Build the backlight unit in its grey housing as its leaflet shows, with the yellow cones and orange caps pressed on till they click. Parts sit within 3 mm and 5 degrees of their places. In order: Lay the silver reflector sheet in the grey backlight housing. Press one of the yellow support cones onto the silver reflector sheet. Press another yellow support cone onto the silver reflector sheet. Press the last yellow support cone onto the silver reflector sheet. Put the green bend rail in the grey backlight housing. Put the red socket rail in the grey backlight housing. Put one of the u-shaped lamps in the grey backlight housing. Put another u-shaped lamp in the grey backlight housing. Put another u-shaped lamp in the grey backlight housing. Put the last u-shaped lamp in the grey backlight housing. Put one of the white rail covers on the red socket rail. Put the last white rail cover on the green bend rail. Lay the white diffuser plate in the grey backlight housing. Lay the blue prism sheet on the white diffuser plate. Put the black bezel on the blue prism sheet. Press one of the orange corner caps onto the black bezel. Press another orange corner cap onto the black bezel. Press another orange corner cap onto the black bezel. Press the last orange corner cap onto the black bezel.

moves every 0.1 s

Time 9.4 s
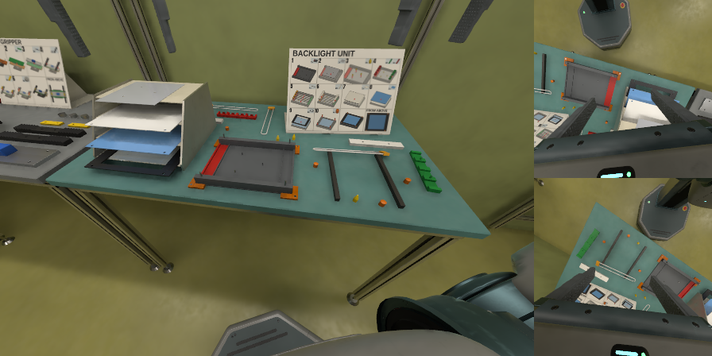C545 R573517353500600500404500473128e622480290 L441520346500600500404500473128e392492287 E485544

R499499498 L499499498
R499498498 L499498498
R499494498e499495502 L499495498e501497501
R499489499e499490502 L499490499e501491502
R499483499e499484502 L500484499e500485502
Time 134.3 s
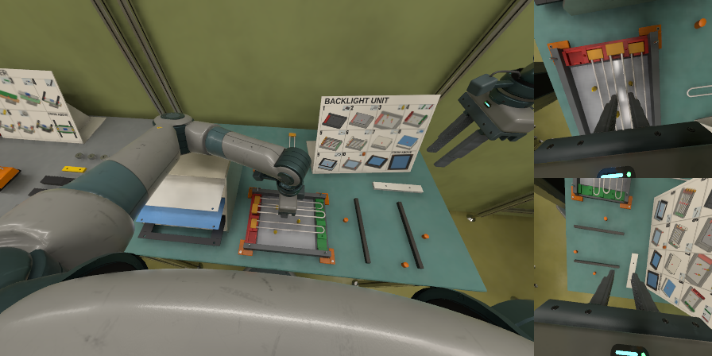C558 R615599328500600500509500600039e663534259 L516655311501600500509500600026e437592343 E506557

L499506499501499499500
L499506499
L499506499
L499507499
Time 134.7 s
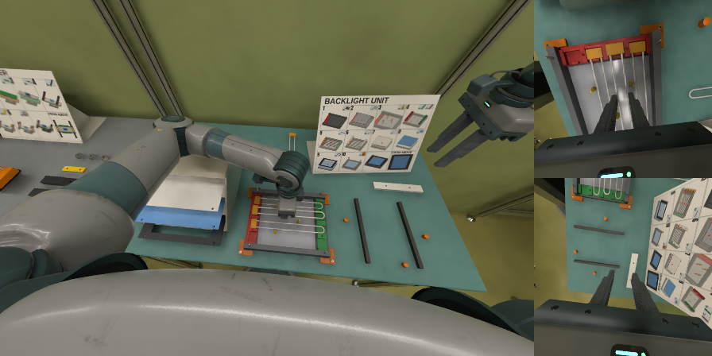C558 R615599328500600500509500600039e663534259 L516657311502600501508499600026e436594342 E506557

L499507499
L499507499
L499506499
L499506499
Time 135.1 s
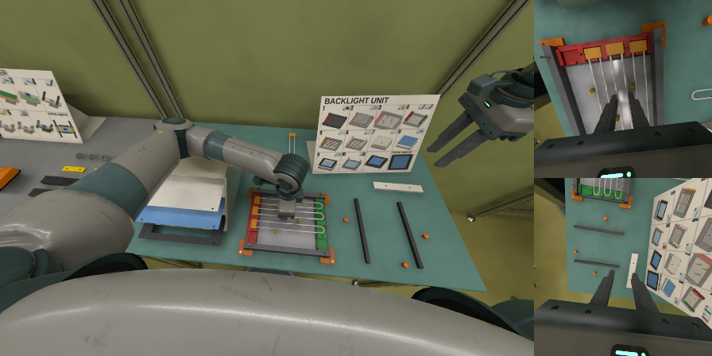C558 R615599329500600500509500600039e663534259 L516659311502600501508499600026e436595341 E506557

L499507499
L499506499
hold
hold
hold
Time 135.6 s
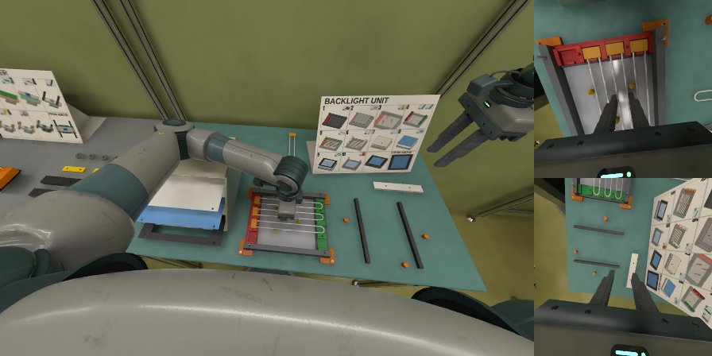C558 R615599329500600500509500600039e663534259 L516661311502600501508499600026e436596341 E506557

L500500499500500500514
L500500499500500500504
hold
L499500499
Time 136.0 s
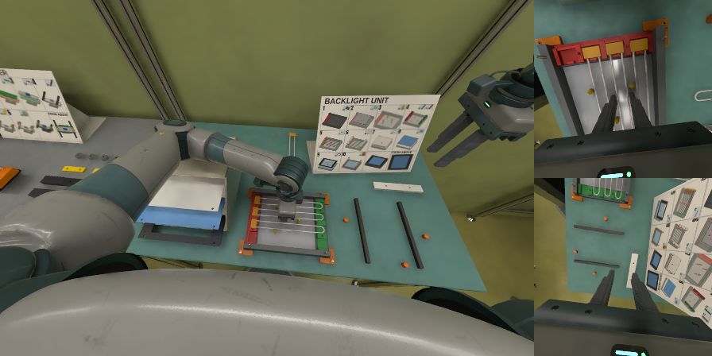C558 R615600329500600500509500600039e663534259 L516661311502600501508499600030e436597341 E506557

L499490499
L499475499
L501460508500507500500
L503454521500518500500
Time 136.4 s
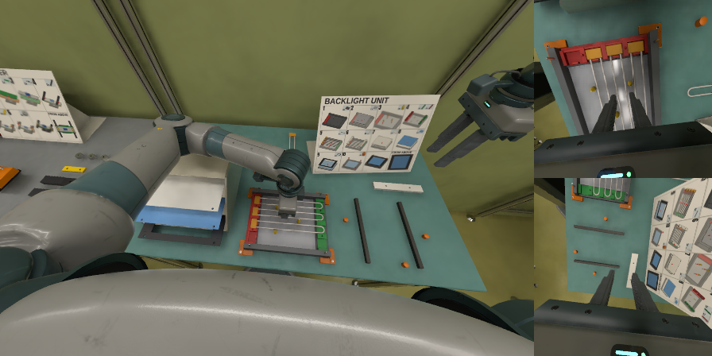C558 R615599329500600500509500600039e663534259 L517653312502600501512499599030e437593342 E506557

L506461537500530501506
L509476549500539501500
L510489556500544501507
L511496559501546500500
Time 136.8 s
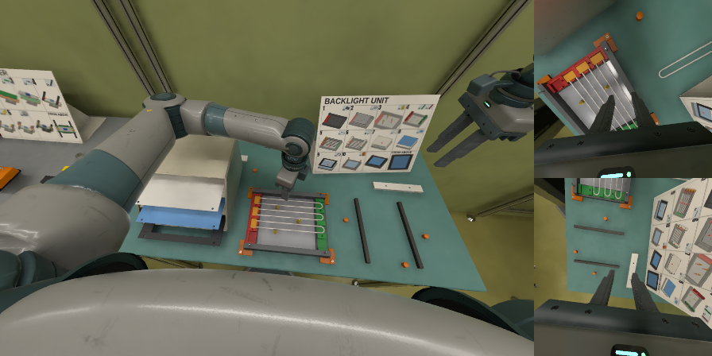C558 R615599329500600500509500600039e663534259 L519646325501600500546500589039e436581346 E506557

L511498560501547500504
L511499559501547499500
L511499559501548500503
L510499559501548500500
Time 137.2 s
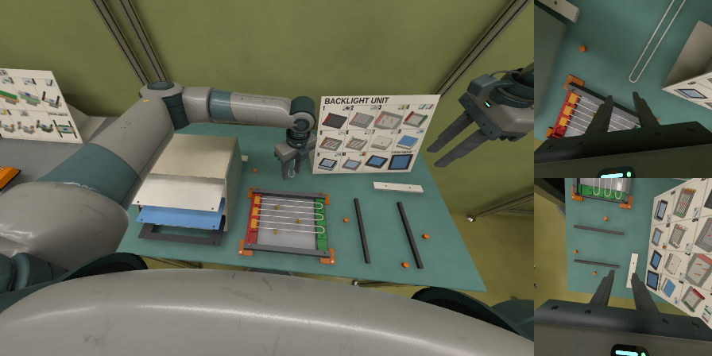C558 R615599328500600500509500600039e663534259 L523646347500600499588500547046e437574348 E506557

L511500560501548500503
L511503559501547500500
L509512550501540500500
L506523534501527499500
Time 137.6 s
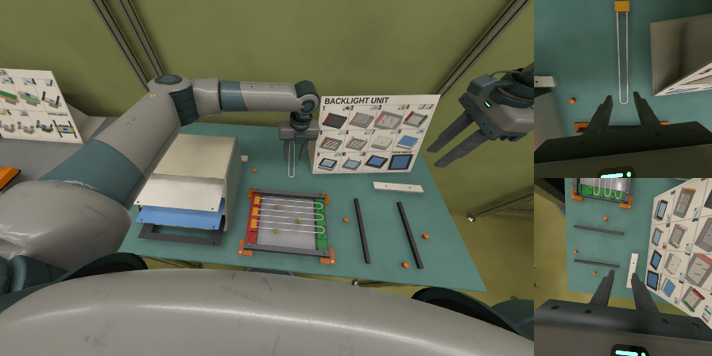C558 R615599328500600500509500600039e663534258 L527648366499600499600501499049e443571348 E506557

L502527517501515499500
L500520505
L499510500
hold
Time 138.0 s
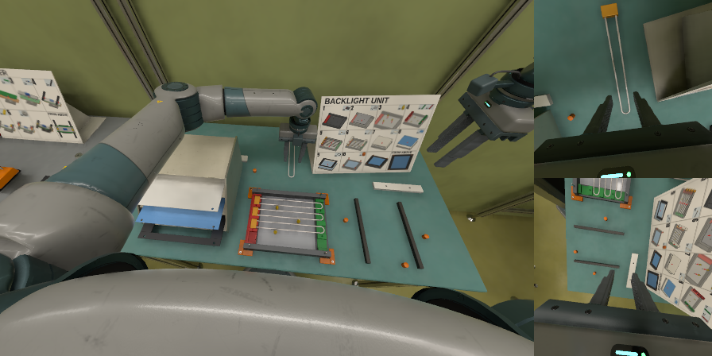C558 R615599328500600500509500600039e663534258 L527654369500600499600500491049e445575348 E506557

L499500499501500500500
hold
L499501499
L499509499e504503499
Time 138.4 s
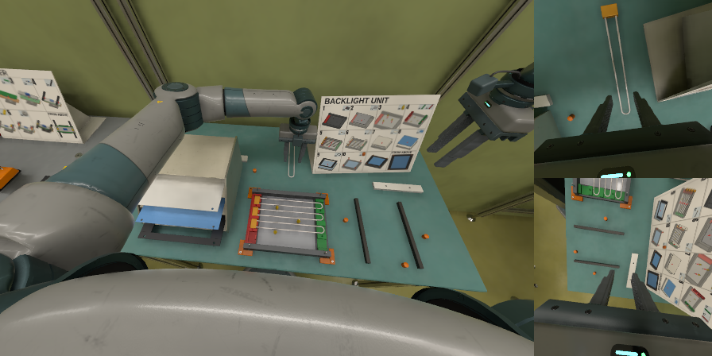C558 R615599328500600500509500600039e663534258 L527654369500600500600500491049e445575348 E506557

L499518499
L500524499501499500500
L500524499
L499517498
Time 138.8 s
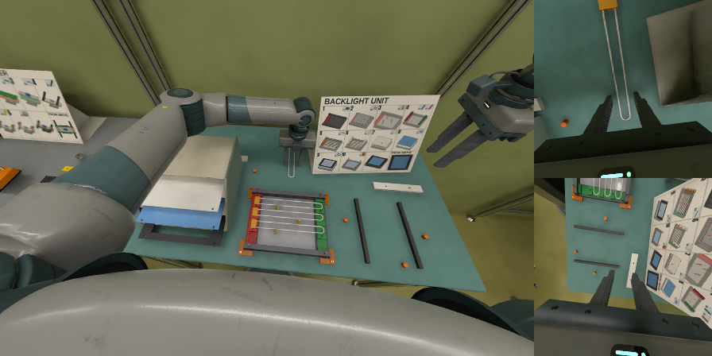C558 R615600328500600500509500600039e663534258 L527662369500600500600500492049e446578347 E506557

hold
hold
hold
hold
L499499499500500500473
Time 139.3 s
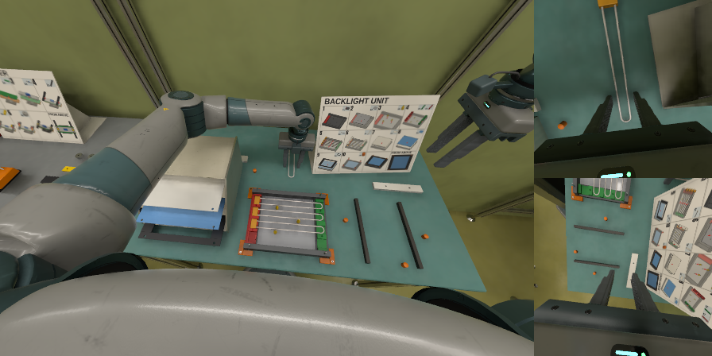C558 R615600328500600500509500600039e663534259 L527663369500600501600500492049e446580347 E506557

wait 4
L499499499500500500495
hold
hold
L499485499
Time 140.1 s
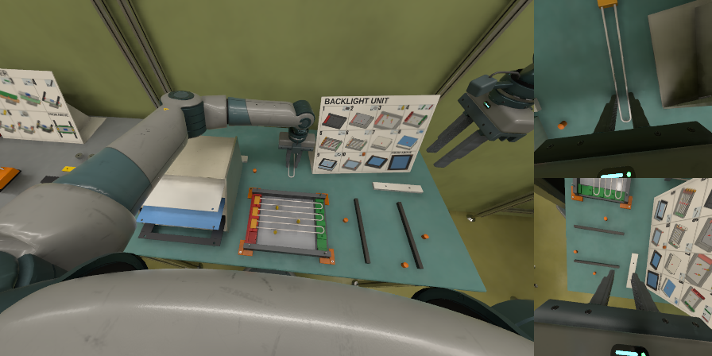C558 R615600328500600500509500600039e663534259 L527663369500600501600500492026e446580347 E506557

L499470497500499500500
L500455489500494499500
L501450476500488500500
L502459459499479500500e497481504
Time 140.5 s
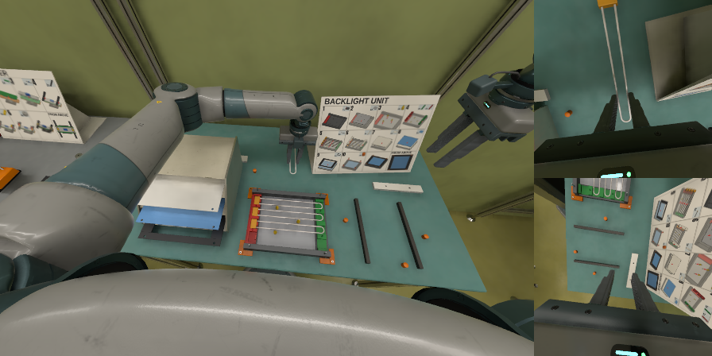C558 R615600328500600500509500600039e663534258 L528652366500600501600500497026e444574348 E506557

L503472446499471500500
L504487436499466500500
L504495433499464500500
L504498431499463500500
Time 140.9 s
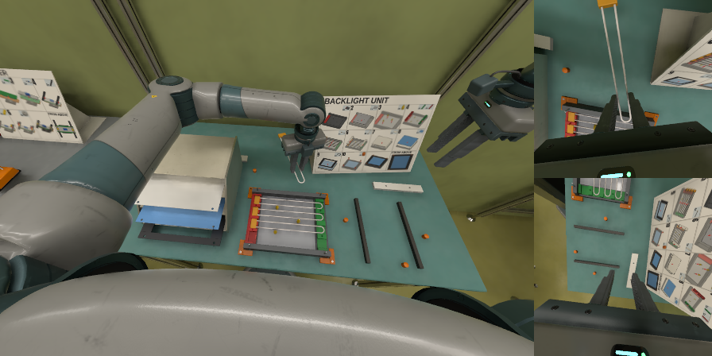C558 R615599328500600500509500600039e663534259 L529645348500600501595499531026e444572348 E506557

L504499431499463500500
L504500430499462499500
L504500430499463499500
L504500430499462499500
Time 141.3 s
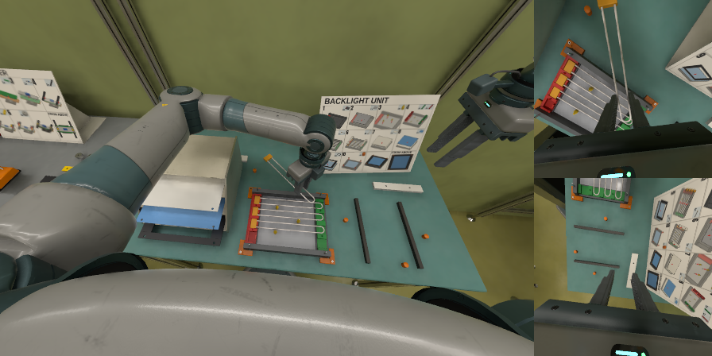C558 R615599328500600500509500600039e663534259 L531645325501600501574499568026e448578347 E506557

L504499431499463500500
L504499431499463500500
L504500432499463500500
L504504434499464500500e537516488
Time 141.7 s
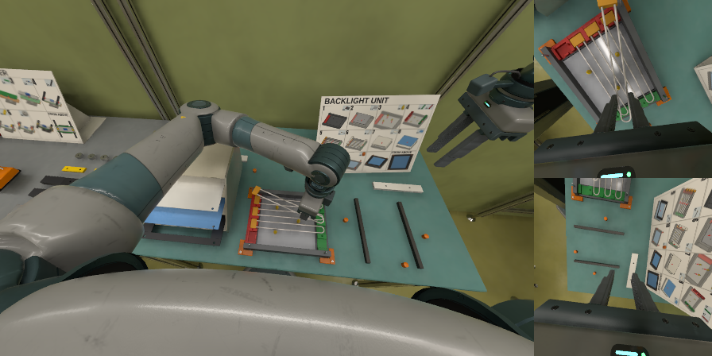C558 R615599328500600500509500600039e663534259 L533645303501600501540499592026e458585344 E506557

L503509440499467500500e536509489
L502519456499476500500e526509490
L500526474499486500500
L499522489
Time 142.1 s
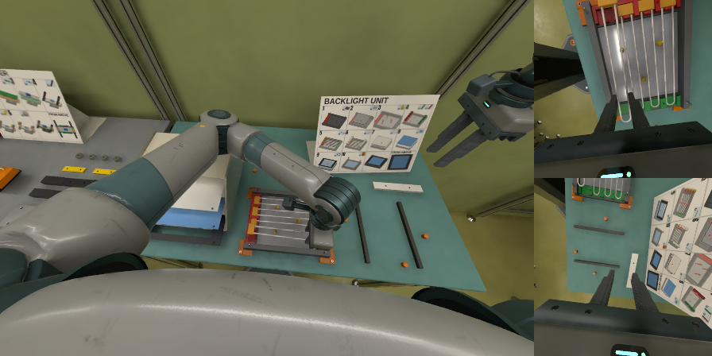C558 R615600329500600500509500600039e663534259 L534650288501600501510499599026e468590341 E506557

L498513496
hold
hold
hold
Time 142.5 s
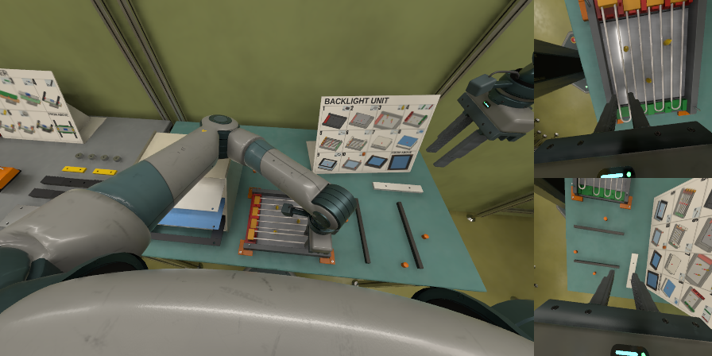C558 R615600329500600500509500600039e663534259 L534654287501600500509500600026e468592340 E506557

hold
L499501499
L499504499499500500500
L499506499499500501500
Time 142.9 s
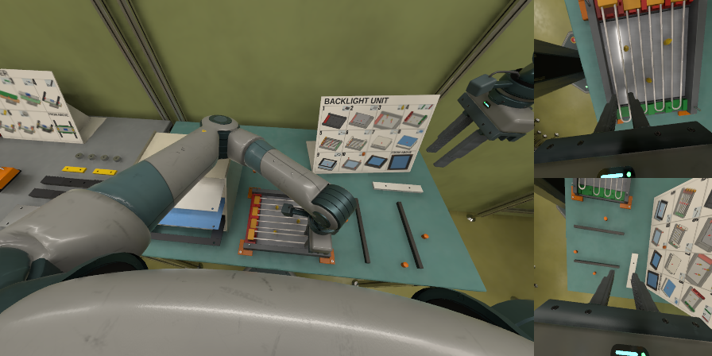C558 R615600329500600500509500600039e663534259 L534654287501600500509500600026e467592340 E506557

L499507499498500501500
L499507499
L499507499
L499507499
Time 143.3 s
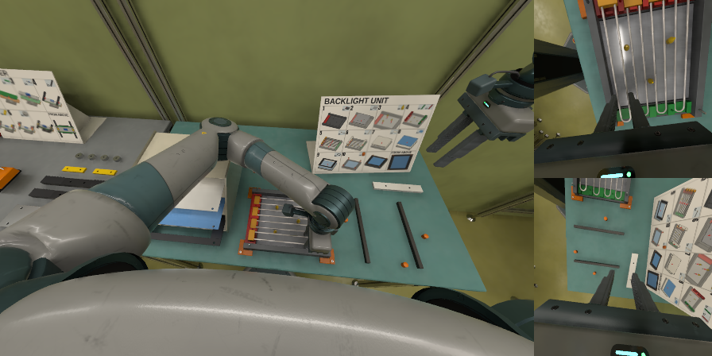C558 R615600329500600500509500600039e663534259 L534657287500600498509502600026e467594339 E506557

L499506499
L499506499
L499506500
L499507500
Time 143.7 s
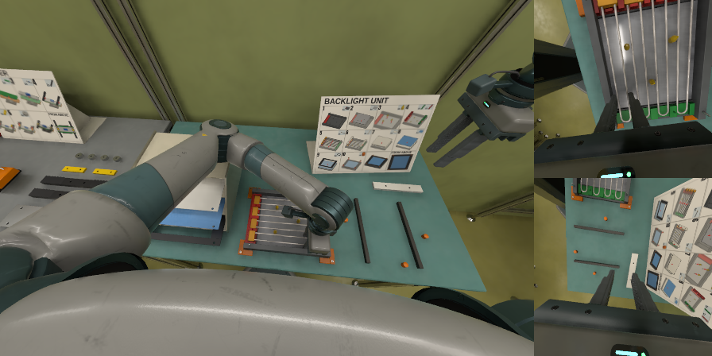C558 R615600329500600500509500600039e663534259 L534659286500600498509502600026e466595339 E506557

L499507500
hold
hold
hold
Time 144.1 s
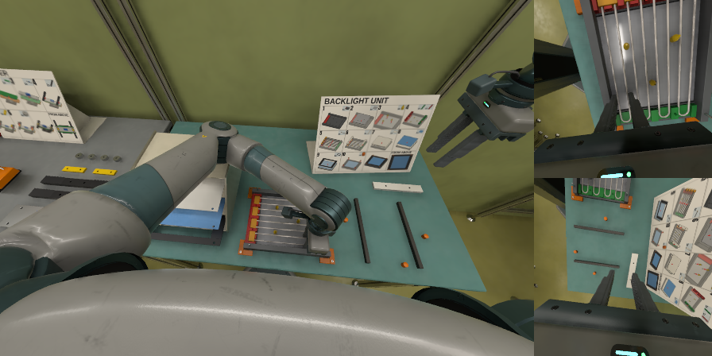C558 R615600329500600500509500600039e663534259 L534661287500600498509502600026e466596338 E506557

R507509504500500500503 L499500499500500500514
R515521510500500500508 L499498499500500500504
R524535516 L499485497
R528543518501500500504 L499468498
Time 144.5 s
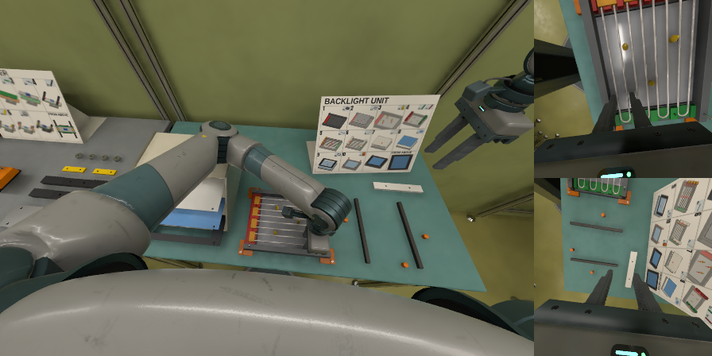C558 R619605331500600499509501600047e663536259 L534660287500600498509502600030e466596338 E506557

R528548518 L497449500
R526551517e500513507 L493437502
R521552514e499512510 L485433506e498447517
R517551512e498511511 L477433509e488437520
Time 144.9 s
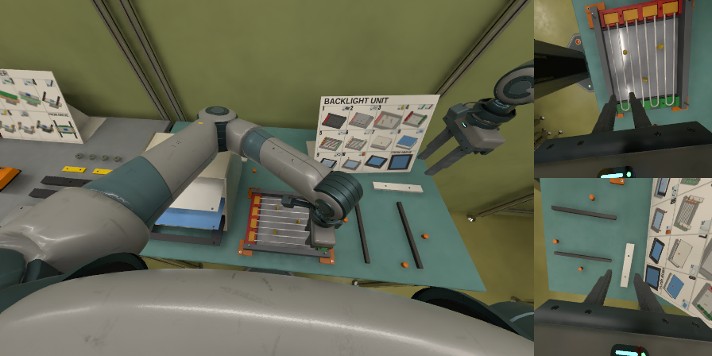C558 R627622337500600500509500600051e663541261 L532642287500600498509502600030e467585342 E506557

R513551509 L466439515e473439520
R510550506501500500504 L457446519500500501505
R506549503 L448457523
R503547502501500500497 L442466526
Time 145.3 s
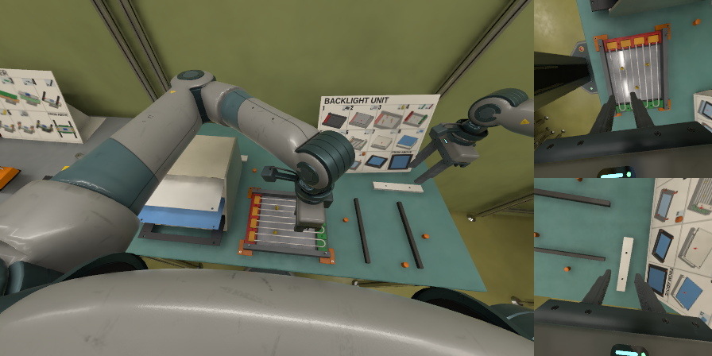C558 R632638340500600500509500600055e662545265 L520624293500600498509502600035e456566348 E506557

R501543501 L438475528
R500538500 L436481530
R499526499e497505509 L434485530
Re498501506 L434487530
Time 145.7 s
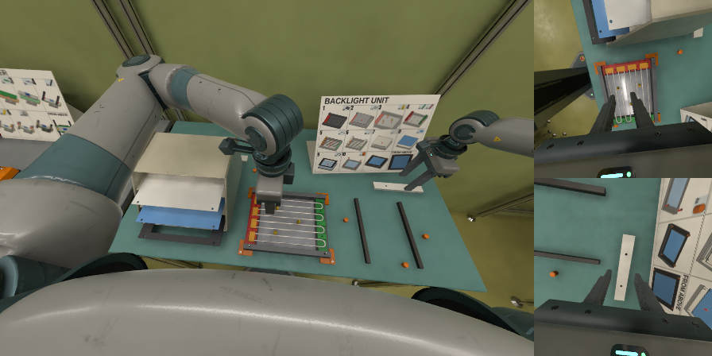C558 R632651340500600500509500600053e662550268 L503617301500600498509502600035e430561349 E506557

L434488530501500500500
R499499499 L434488530
L434488530
L434487530501499501504
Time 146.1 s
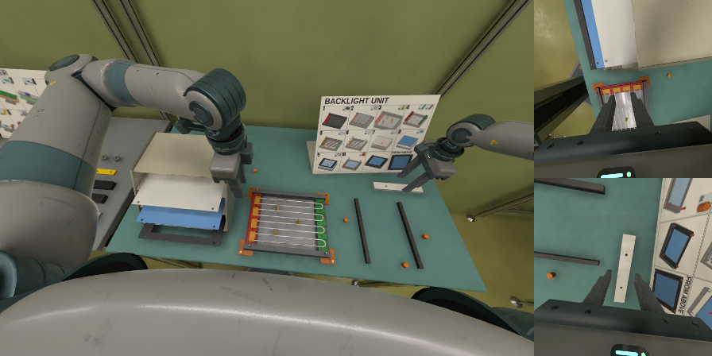C558 R633653340500600501509499600053e662549268 L480613313501600499509501600035e400558341 E506557

L434487530
L434487530
L434488530
L434488530
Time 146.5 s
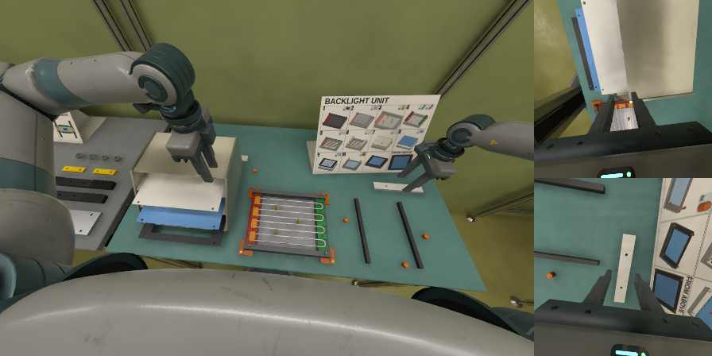C558 R633653340500600501509499600053e662550268 L459609323501600499508501600039e375556326 E506557

L434488530
L434488530501500501500
L435488530
L435487530
